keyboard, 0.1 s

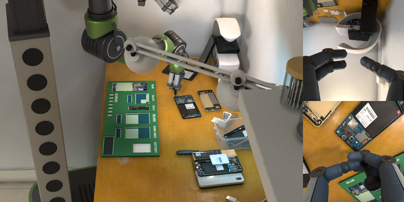R 103 1008 1488, -2 100 -1, -43 -2 -90, 0, tips 0 4 125, 12 -2 128, -12 3 128. L 98 752 1655, 77 64 -8, 8 4 100, 24, tips 0 21 130, 12 -20 130, -12 -20 130. Base. Camera 1054, 0 58 81, 100 0 0

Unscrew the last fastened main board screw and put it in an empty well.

-
